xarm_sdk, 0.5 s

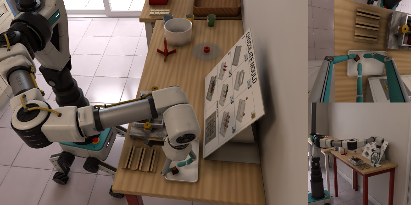R 641 -369 45, -15 17 -98, 33 94 11, 29, tips 0 -21 200, 18 11 199, -18 11 200. Base. Camera 765 -806 847, -24 64 -74, 96 26 -8
arm.set_servo_cartesian([641.2, -369.0, 44.9, 173.6, -11.0, 161.6])
arm.set_gripper_position(143)
arm.move_thumb(0.0, -20.9, 199.7)
arm.move_index(18.3, 10.9, 199.3)
arm.move_middle(-18.3, 10.6, 199.6)
base.move(0.0, 0.0, 0.0)

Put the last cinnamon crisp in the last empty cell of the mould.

arm.set_servo_cartesian([642.7, -368.5, 26.9, 173.7, -11.0, 161.1])
arm.set_gripper_position(94)
arm.move_thumb(0.0, -14.9, 199.7)
arm.move_index(14.3, 7.9, 199.3)
arm.move_middle(-14.8, 8.1, 199.6)
base.move(0.0, -0.2, 0.0)
